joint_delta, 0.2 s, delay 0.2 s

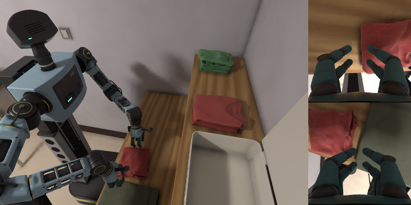R joints 69 80 -93 122 -104 58 -58, 401 -279 110, 16 19 -97, 21 -96 -16, 12, tips 19 -14 131, 19 14 131, -19 14 131, -19 -14 131. L joints 29 -2 -46 84 23 -99 138, 434 -39 59, 2 -11 -99, -1 -99 11, 33, tips 19 25 131, 19 -25 131, -19 -25 131, -19 24 131. Torso joints 747. Base. Camera 663 -604 921, -15 72 -67, 99 16 -5

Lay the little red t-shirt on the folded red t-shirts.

R500500500500500500501499t500501500i500500500m500500500r500500500 L494468490458483521531499t500500500i500501500m500500500r500500500 B500500500
